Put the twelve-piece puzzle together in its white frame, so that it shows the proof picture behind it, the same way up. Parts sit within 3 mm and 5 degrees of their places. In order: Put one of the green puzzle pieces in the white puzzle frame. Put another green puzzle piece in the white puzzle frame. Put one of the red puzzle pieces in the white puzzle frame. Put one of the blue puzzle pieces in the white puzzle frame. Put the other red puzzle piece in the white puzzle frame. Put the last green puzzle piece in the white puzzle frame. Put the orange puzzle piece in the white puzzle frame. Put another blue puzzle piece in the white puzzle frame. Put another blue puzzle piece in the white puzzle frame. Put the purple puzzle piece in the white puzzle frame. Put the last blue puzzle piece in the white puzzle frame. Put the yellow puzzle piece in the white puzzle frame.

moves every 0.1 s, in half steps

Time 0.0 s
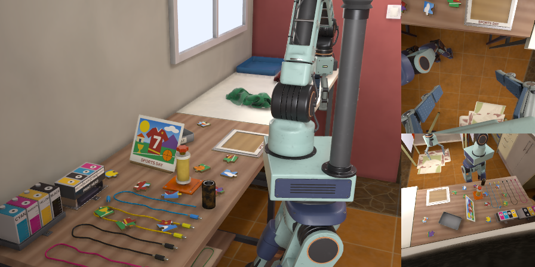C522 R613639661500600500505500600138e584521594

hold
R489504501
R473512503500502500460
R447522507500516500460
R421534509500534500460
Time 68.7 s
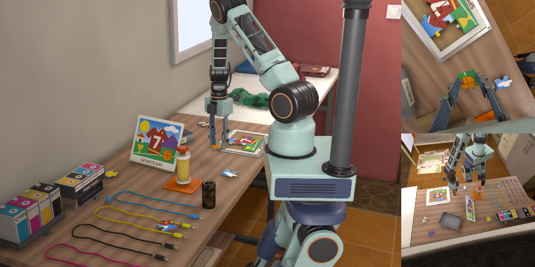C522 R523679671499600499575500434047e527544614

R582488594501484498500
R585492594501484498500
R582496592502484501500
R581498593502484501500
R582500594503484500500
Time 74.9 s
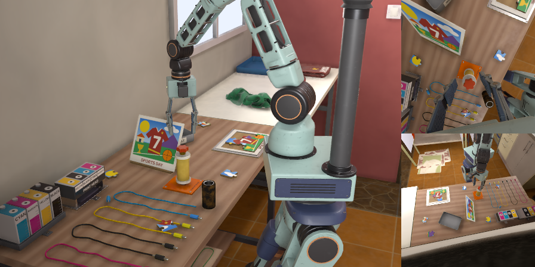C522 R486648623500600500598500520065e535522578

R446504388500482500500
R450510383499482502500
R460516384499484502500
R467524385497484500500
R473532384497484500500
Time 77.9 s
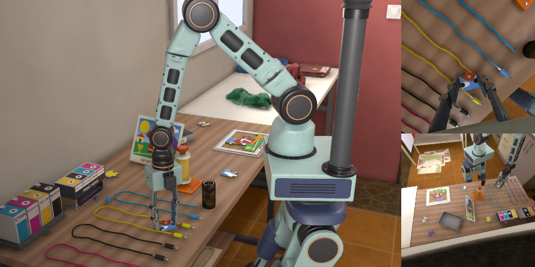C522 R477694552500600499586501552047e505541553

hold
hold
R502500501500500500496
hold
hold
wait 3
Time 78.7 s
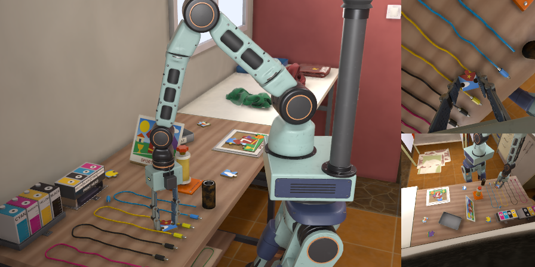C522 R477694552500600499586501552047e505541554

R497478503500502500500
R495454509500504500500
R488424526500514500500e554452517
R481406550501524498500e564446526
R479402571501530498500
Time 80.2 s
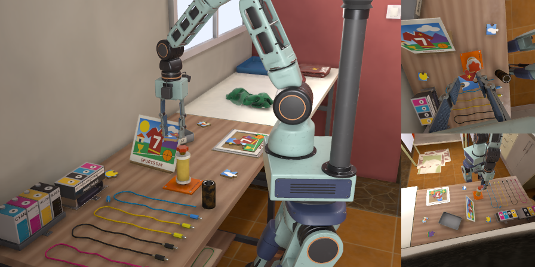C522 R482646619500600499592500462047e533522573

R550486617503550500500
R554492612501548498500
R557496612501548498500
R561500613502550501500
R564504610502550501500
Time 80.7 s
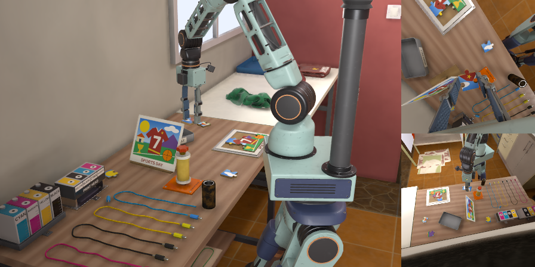C522 R497645650499600499565500424047e531525584

R564510607501548498500
R566514607501550498500
R568520605503548500500
R569524604503548500500
R569532604503548500500
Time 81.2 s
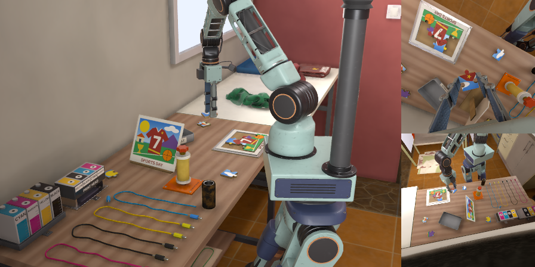C522 R515650679500600500524500403047e526535601

R569536604502546501500
R567542600502542501500
R567548597503542500500
R564558594503540500500
R562566590503538500500
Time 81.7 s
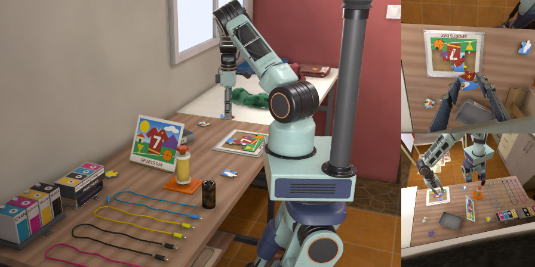C522 R532661703500600499488499401047e528554624

R555576584503536500500
R547584577503532500500
R534588561503526500500
R522584542504522501500
R509564523504514501500
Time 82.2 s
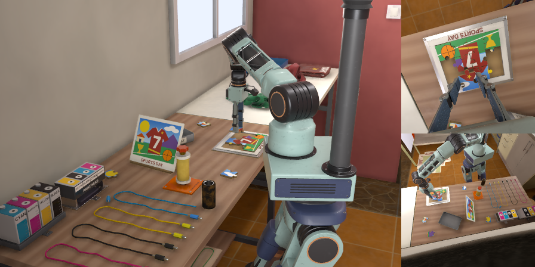C522 R544685722500600500459500409047e536579641

R502544510
R499520502
R498506499500500500500
hold
hold
hold
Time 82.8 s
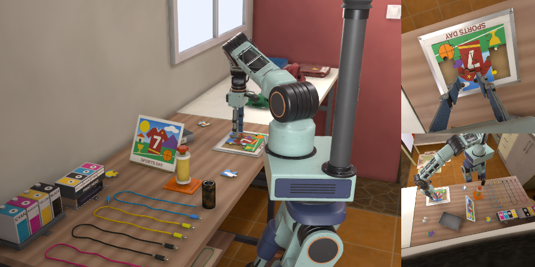C522 R544689723500600500458500409047e537583642

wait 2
R498504499
R498508499
R498510499
R500510500
R500508500
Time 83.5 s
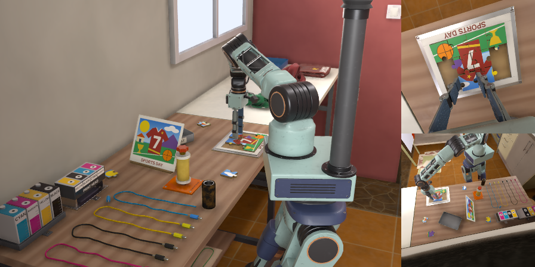C522 R543691722500600500458500409047e537585643

R500506500
hold
hold
hold
R500502500500500500518
hold
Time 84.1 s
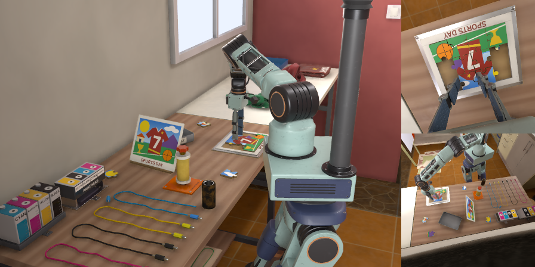C522 R544692722500600500458500409050e537585643

hold
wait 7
R500502500
R502502501
hold
R502502504
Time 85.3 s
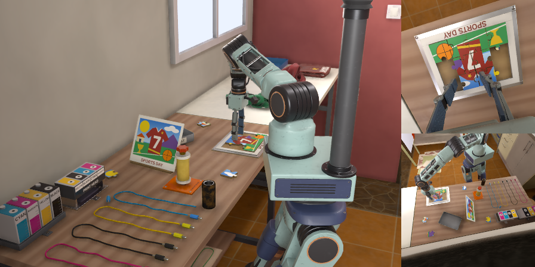C522 R544692723500600500458500409065e537585643

R502502504
R502502504
hold
hold
hold
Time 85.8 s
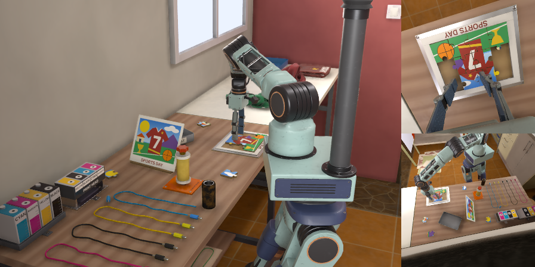C522 R544692723500600500458500409065e538586643

R500482497501496498500
R498462487501490498500
R493446462500466500500
R489448436500442500500
R487458420500428500500
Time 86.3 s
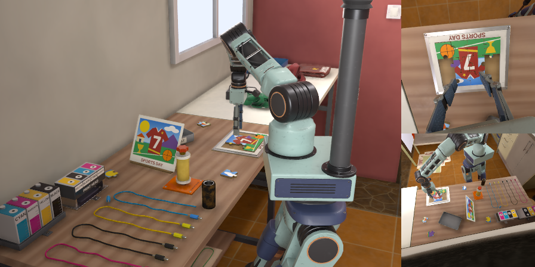C522 R543684718500600501475501403065e534571637

R488472416498422499500
R488482416498418499500
R485486419498416499500
R485490422497416497500
R487492423496418499500
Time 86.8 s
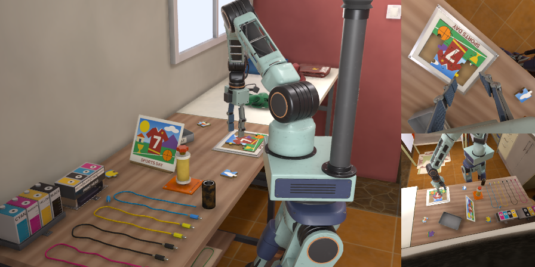C522 R539677695500600502548501412065e535551625

R489494424497416500500
R489496427497416500500
R487498426498416499500
R489498427498418499500
R489498424498416499500
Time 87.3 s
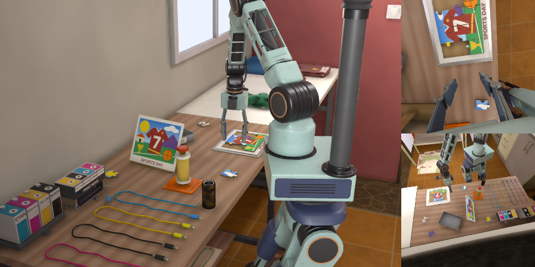C522 R536676673500600501598500479065e541539617

R487500423497416500500
R485502422497418500500
R487504420499418502500
R486508415500420500500
R486514412498422499500
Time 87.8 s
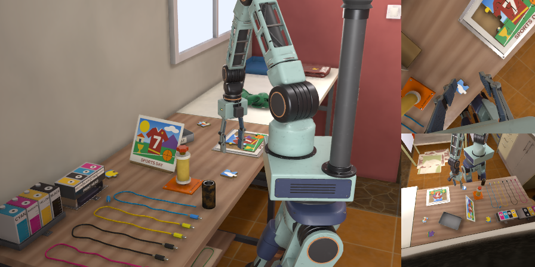C522 R532677651500600501584500555065e546531609

R485526422498434499500
R488536437499446502500
R493538459499466502500
R499532483498486499500
R498518496498496499500
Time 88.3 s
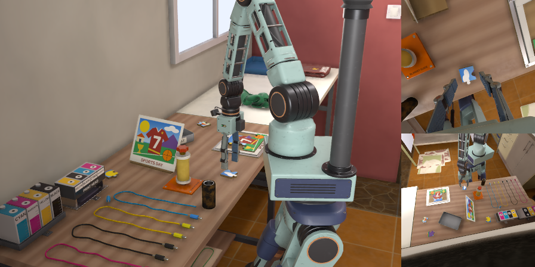C522 R530685636500600500554500584065e544533611

hold
R500500500
hold
R500504500
R499516502500502500500
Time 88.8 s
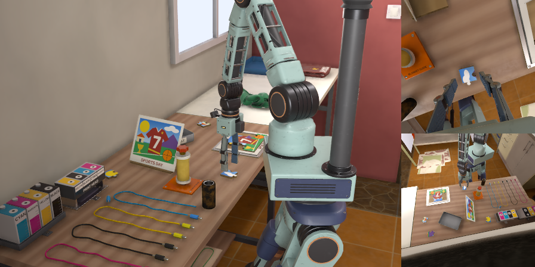C522 R530686636500600500554500584065e544533611

R496530505500504500500
R496532505
R499528502500500500495
R500518500
R500510500
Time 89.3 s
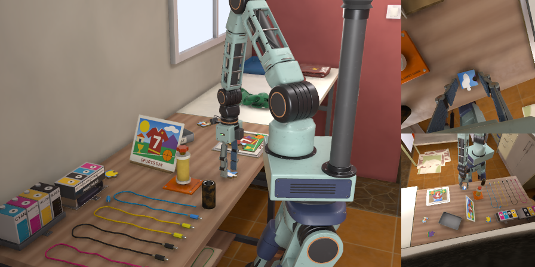C522 R529693637500600500555500584060e541539617

R500506500
R500502500
hold
R500498500500500500483
hold
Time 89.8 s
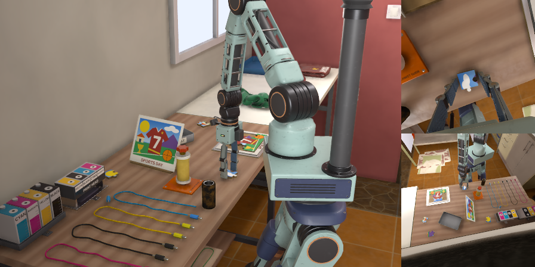C522 R529694637500600500555500584059e540539617

R500500500
hold
hold
hold
R500500500500500500495
hold
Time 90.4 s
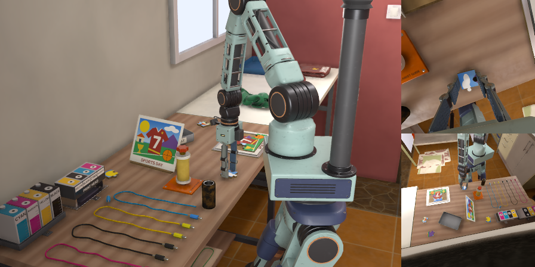C522 R529694637500600500555500584047e540539617

hold
hold
hold
R498480499500504500500
R497458500500510500500
R490434499500534500500
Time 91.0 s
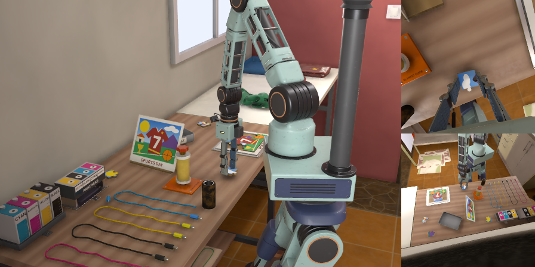C522 R529690637500600500558500582047e542536614

R480418502500558500500
R466422503500562500500
R456438502498556499500e492474445
R461466503498536499500e488490471
R472488502500514500500
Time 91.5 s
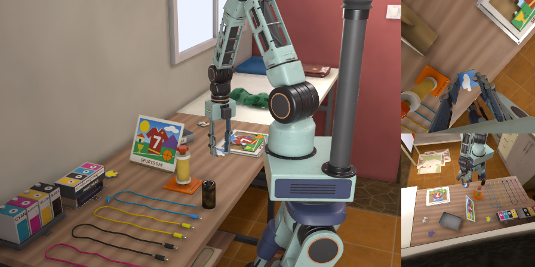C522 R520672638501600500589500546047e541527598

R485500503
R496500502
R500500500
hold
hold
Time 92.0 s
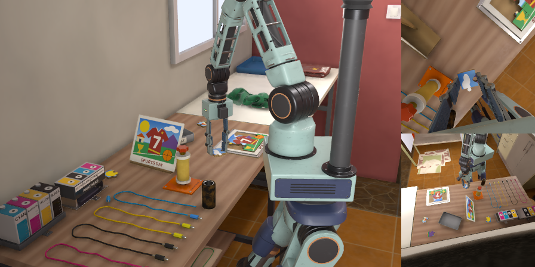C522 R518672638500600500589500545047e540527598

B500498499
B501494496
B501489493
B502485490
B502481487
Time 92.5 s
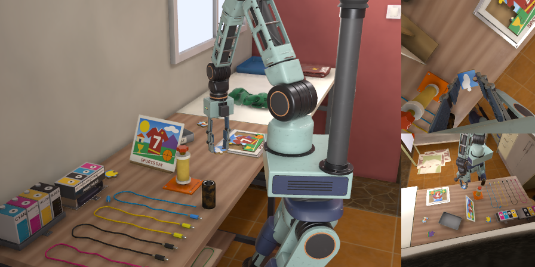C522 R520672644500600500590500543047e540527603

B502478484
B502475482
B503472480
B504469478
B504466477
